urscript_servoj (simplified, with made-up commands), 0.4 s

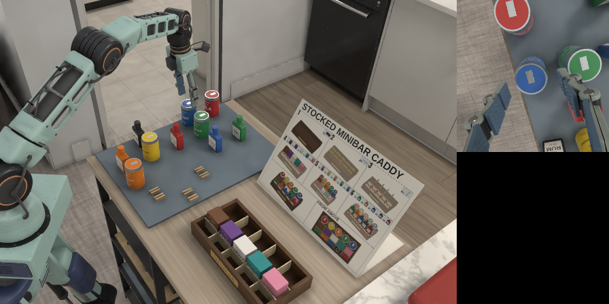R joints -54 57 16 52 -16 68 30, 373 595 1016, 7 6 -100, 62 -79 0, 69. Torso joints 418. Base. Camera 541 -671 1909, -1 74 -67, 100 4 2
servoj([-0.9428, 0.9877, 0.2752, 0.9004, -0.2857, 1.1937, 0.5194])
rq_move(127)
set_torso([0.418])
set_base([0.000, 0.000, 0.0000])

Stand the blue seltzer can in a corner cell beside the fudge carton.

servoj([-0.9495, 0.9962, 0.2750, 0.8848, -0.2882, 1.1959, 0.5151])
